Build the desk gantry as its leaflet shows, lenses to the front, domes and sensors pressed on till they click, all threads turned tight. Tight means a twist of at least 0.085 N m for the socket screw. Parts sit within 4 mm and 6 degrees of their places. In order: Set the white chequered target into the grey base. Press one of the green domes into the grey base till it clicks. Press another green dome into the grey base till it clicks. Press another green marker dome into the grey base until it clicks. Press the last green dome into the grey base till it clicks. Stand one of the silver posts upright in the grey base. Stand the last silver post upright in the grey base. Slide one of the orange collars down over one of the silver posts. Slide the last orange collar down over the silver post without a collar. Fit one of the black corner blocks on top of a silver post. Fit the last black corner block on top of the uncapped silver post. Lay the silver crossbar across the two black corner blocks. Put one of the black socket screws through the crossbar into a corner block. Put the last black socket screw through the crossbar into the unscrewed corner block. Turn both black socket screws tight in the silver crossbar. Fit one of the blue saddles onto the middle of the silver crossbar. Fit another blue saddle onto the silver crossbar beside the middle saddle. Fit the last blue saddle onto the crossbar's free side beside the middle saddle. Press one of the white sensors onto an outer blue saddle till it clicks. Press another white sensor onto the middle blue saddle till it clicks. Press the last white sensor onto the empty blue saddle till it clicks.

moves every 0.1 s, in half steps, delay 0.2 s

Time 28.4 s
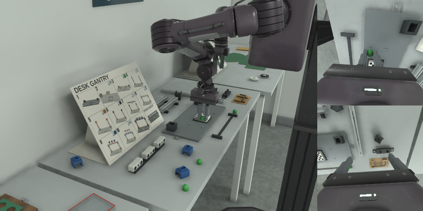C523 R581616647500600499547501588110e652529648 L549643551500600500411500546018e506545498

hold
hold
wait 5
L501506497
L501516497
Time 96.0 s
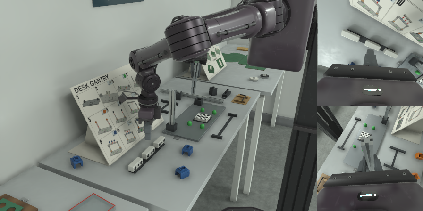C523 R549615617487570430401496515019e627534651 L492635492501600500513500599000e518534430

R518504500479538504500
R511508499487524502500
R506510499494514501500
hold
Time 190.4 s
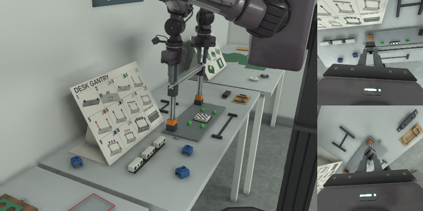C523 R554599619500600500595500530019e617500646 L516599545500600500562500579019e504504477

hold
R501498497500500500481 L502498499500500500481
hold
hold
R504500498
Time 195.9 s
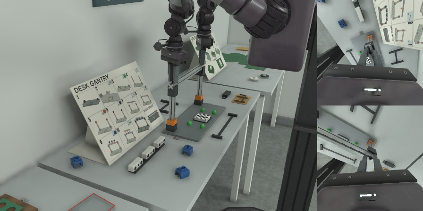C523 R554599619500600500469500595019e617508648 L516599545500600500424500564019e508493480

R503500496500384500500e494488496 L501500497500386500500e492518497
R501498497500384500500 L502498499500386500500
R501496497500384500500 L504498498500386500500
R504498498500386500500e493488495 L501500497500386500500
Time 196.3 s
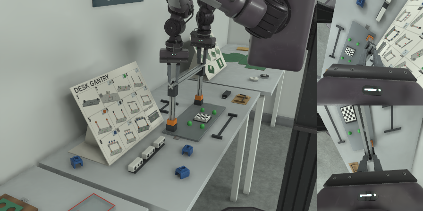C523 R554599619500600500411500546019e617506648 L515599545500600500400500494019e507497479

R502500499500386500500 L501500497501386502500
R501498497500384500500 L501500497501386502500
R501498497500384500500e492486493 L501500497500386500500e496512502
R501498497500384500500 L501498497500386500500e503492505
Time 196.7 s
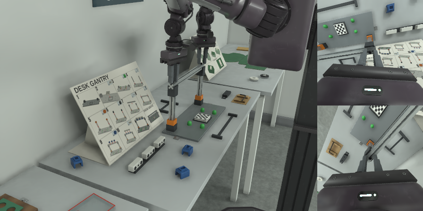C523 R554599619501600500413501451019e616503647 L516599545500600500450500414019e504503477

R501498497500384500500 L502498499500386500500
R502498499500386500500e498506501 L504498498500388500500e499504503
R501500497500386500500 L503500496500386500500e503494505
R501500497500384500500 L501498497500386500500
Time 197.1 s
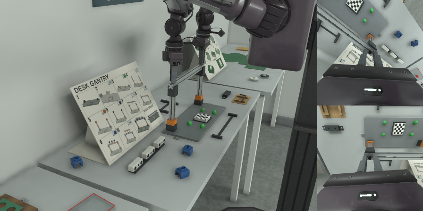C523 R554599619500600501483501402019e616501646 L516599545500600500534500406019e504503477

R501498497500384500500e497500499 L501498497500386500500e498502505
R503498496500384500500 L501500497500386500500e501498506
R504498498500384500500e497502499 L502498499500386500500
R502498499500384500500 L501500497500386500500e500498500
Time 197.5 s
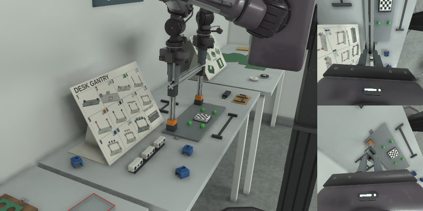C523 R554599619500600501565500424019e616500646 L515599545500600500594500465019e504503477

R501498497500386500500e496506500 L501500497500386500500e502494504
R501498497500386500500 L502498499500386500500
R502500499500410500500 L504498498500412500500
R501498497500456500500 L501498497500458500500
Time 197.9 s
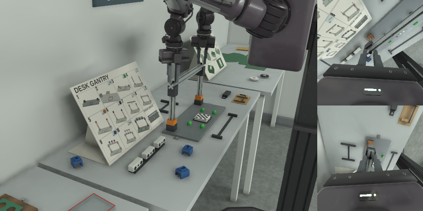C523 R554599619500600500600501491019e617501646 L515599545500600500592500539019e504503477

hold
hold
R502498499
R502498499502502499481 L501500497500500500481
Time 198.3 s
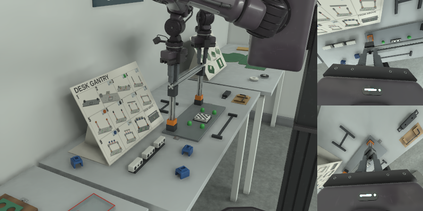C523 R554599619500600500595500532019e617501646 L516599545500600500569500572019e504505477

hold
R501498497500500500500
hold
hold
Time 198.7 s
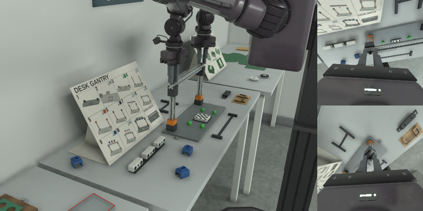C523 R554599619500600500595500531009e616500646 L515599545500600500569500572015e504505477

hold
R501500497500526500500 L501498497501526502500e502492504
R501500497500572500500 L501500497501572502500
R501500497500604500500 L502500499500604500500e506480508
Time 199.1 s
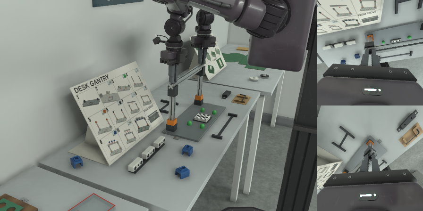C523 R554599619500600500596500528009e616500646 L515599545500600500571500570008e504505477

R502500499500614500500 L504500498499614498500
R502500499501616502500 L501500497500614500500e508478507
R502502499501616502500 L501500497500614500500
R503502496500616500500 L503500496500614500500e507480510
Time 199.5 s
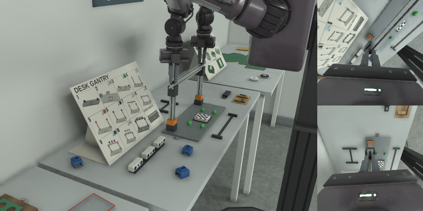C523 R554599619500600500588500453009e616503647 L516599545500600500600500501008e505501478

R501502497500616500500 L501500497500614500500
R501502497500616500500e496508500 L501500497500614500500e510478511
R502502499500616500500 L501500497500612500500
R504502498500616500500 L501500497500614500500e512480514
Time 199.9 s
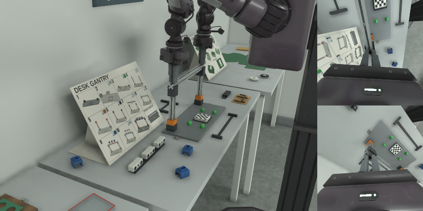C523 R554599619500600500519500402009e617506648 L515599545500600500565500424008e507496479

R503502496500616500500 L501500497500614500500
R501502497502616499500 L501500497500614500500e514476515
R501502497502616499500e493496499 L501500497500614500500
R502502499500614500500e494486496 L501500497500614500500e502498508
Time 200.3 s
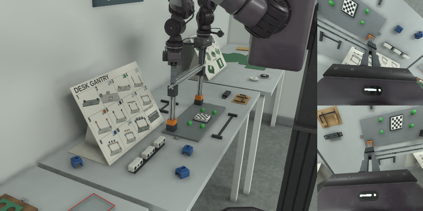C523 R554599619500600500436500423009e617508649 L516599545500600500484500401008e509491481

R504500498500614500500 L501500497500614500500e496506502
R501500497500616500500 L501500497500612500500e496508502
R501500497500616500500 L501500497500614500500
R501500497500616500500e492496497 L501500497500614500500e499504503
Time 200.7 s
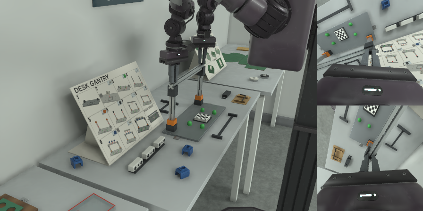C523 R554599619500600500400500500009e617508649 L515599545500600500414500449008e511489482

R503500496500616500500e490486494 L501500497500614500500
R501500497500616500500 L501500497500614500500e497502504
R501500497500616500500 L501500497500614500500
R501500497500616500500e496508502 L501500497500614500500e496506502
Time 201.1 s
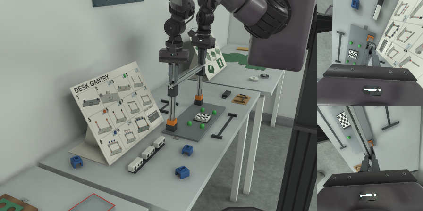C523 R554599619500600500437500577009e617507648 L515599545500600500405500532008e511488482

R501500497500614500500e495496498 L501500497500614500500
R501500497500614500500e495494498 L501500497500614500500
R501500497500616500500 L501500497500614500500e511484512
R502500499500590500500 L501500497500588500500
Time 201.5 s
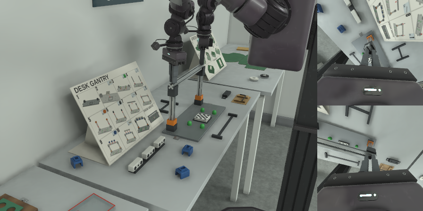C523 R554599619500600500530500595009e617508649 L516599545500600500474500597008e512487483

R502500499500542500500 L501500497500542500500
hold
R501500497500502500500
hold
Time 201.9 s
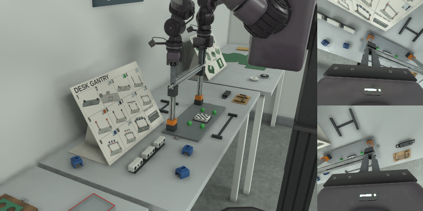C523 R554599619500600500566500575009e617509649 L516599545500600500514500599008e513485484

hold
R501500497500498500510 L501500497500500500511
hold
hold
hold
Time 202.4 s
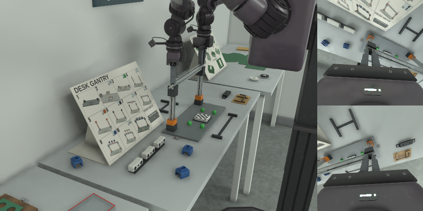C523 R554599619500600500566500575009e617509649 L516599545500600500514500599011e513485484

L502498499
hold
R503498496500472500500 L501498497501474502500
R501498497500426500500e494488496 L501498497501428502500
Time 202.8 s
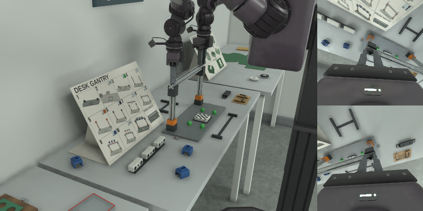C523 R554599619500600500566500575019e617509649 L515599545500600500514500599019e513485484

R501498497500396500500 L501500497500396500500
R501498497500386500500 L501500497500388500500
R501498497500384500500e494488496 L501500497500386500500
R502498499500384500500 L501498497500386500500
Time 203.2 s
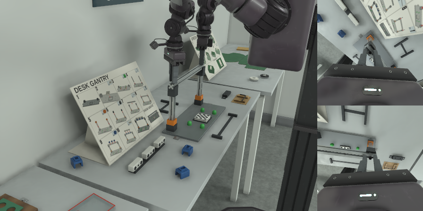C523 R554599619500600500502500600019e617507648 L516599545500600500448500586019e510490482

R503498496500384500500 L503498496500386500500e490522494
R501498497500384500500e493486495 L503500496501386502500
R501498497501384502500 L501500497501386502500
R501498497501384502500e493486495 L501500497500386500500
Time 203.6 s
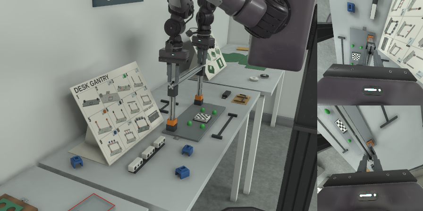C523 R554599619501600500424501565019e617505648 L516599545500600500401500515019e508495480

R502500499502384499500 L501498497500386500500
R502498499502384499500 L502498499500386500500
R501498497500384500500e494486492 L502500499500386500500e492518497
R501498497500384500500 L501500497500386500500
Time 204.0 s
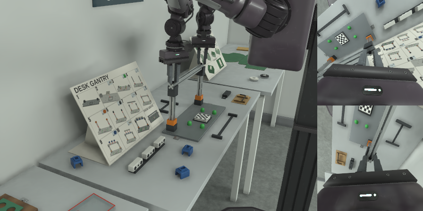C523 R554599619500600501402500482019e616502647 L516599545500600500425500434019e505500478

R504498498500384500500e496504500 L501498497501386502500
R503498496500386500500 L501498497501386502500e499504503
R501498497500386500500 L501500497500388500500e502494504
R502498499500384500500e495502498 L504498498500388500500
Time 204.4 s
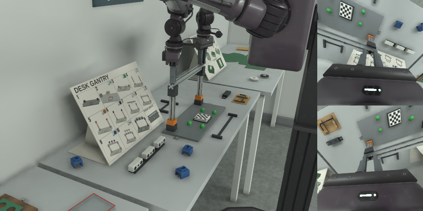C523 R554599619500600500442500418019e616501646 L515599545500600500491500400019e504503477

R501498497500384500500 L504498498500386500500e500502504
R501500497500384500500 L501500497500386500500e500498504
R501498497500384500500e492496497 L501498497500386500500
R504498498500384500500e497512504 L501500497500386500500e499500503
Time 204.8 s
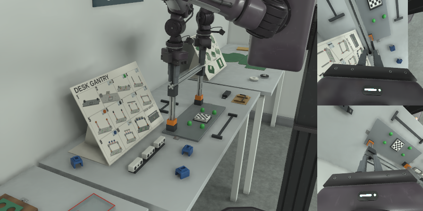C523 R554599619500600500526500404019e616501646 L516599545500600500570500429019e504503477

R502498499500384500500 L501500497500386500500e501496502
R502498499500384500500 L502498499500386500500
R501498497500384500500 L504498498500386500500e500498500
R503498496502384499500 L501498497500386500500
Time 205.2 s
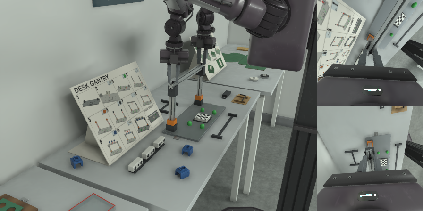C523 R554599619500600500591500459019e616501646 L516599545500600500600500507019e504503477

R501498497502410499500 L501498497500412500500e498506501
R501500497500458500500 L500500496500458500500
hold
hold
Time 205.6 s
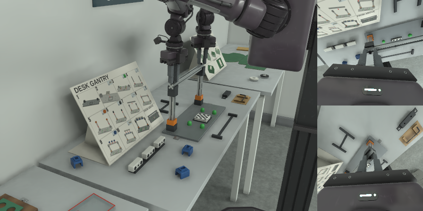C523 R554599619500600500595500532019e616498645 L515599545500600500569500572019e504504477

hold
R501498497500500500481 L502498499500500500481
hold
hold
hold
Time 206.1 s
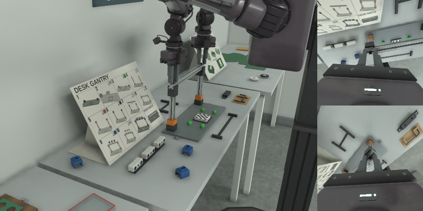C523 R554599619500600500595500532019e616498645 L515599545500600500569500572019e504504477

L503500496
hold
R502498499500526500500 L501500497500526500500
R502498499500574500500 L501500497500572500500
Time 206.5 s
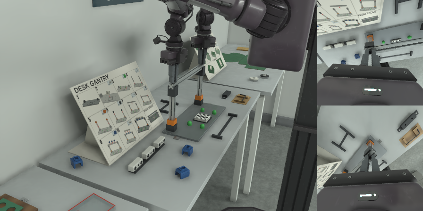C523 R554599619500600500595500532008e616498645 L516599545500600500569500572008e504504477

R501500497500606500500 L501502497500604500500e505482506
R501500497500614500500 L501502497500612500500
R504500498500614500500e496510505 L503502496500614500500e509480509
R504500498500614500500 L503502496500614500500
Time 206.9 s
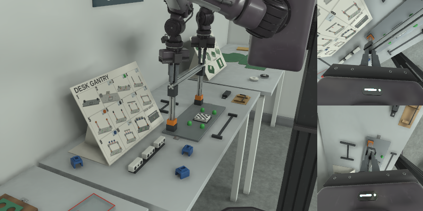C523 R554599619500600500597500474008e616501646 L515599545500600500597500522008e505502478

R501500497500616500500 L501502497500614500500e510478511
R501500497500616500500 L501502497500614500500
R501500497500616500500e495510503 L503502496500614500500
R501500497500616500500 L503502496500614500500
